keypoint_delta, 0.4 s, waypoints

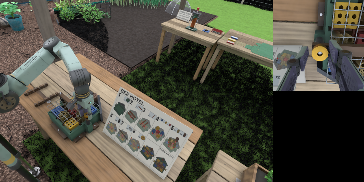R -194 660 500, 0 100 0, -80 0 60, 37. Base. Camera 821, 7 68 73, 99 -10 0

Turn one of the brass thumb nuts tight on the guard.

R501500501509500550491500451 B500500500
